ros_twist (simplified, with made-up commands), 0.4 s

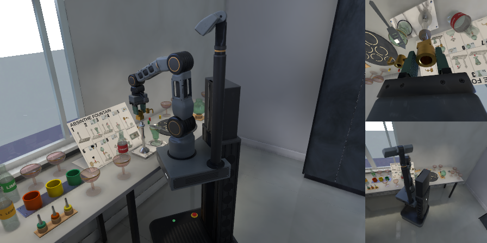R 230 -262 281, 1 0 -100, 89 45 1, 40. Base. Camera 422 1119 811, -29 -87 -40, -95 32 -2

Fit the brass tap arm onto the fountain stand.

twist: {linear: {x: -0.009, y: 0.016, z: -0.015}, angular: {x: 0.00, y: 0.01, z: -0.02}}
gripper: {position: 0.001}
cmd_vel: {linear: {x: 0.000, y: 0.000}, angular: {z: 0.000}}
